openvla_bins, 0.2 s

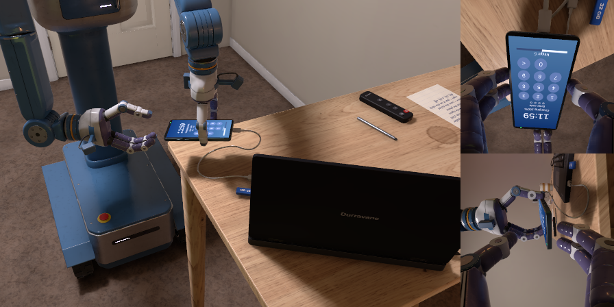R -187 -59 1007, 100 -1 -1, 1 76 65, 50, tips 0 -34 145, 12 33 146, -12 33 146. L -54 -61 1014, 1 77 64, -9 63 -77, 69, tips 0 46 146, 12 -41 147, -12 -41 147. Camera 705, 3 -77 -63

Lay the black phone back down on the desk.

110 123 124 128 128 128 101 128 128 128 128 128 128 128 128 128 135 127 133 121 148 141 110 128 128 128 128 128 128 128 128 128
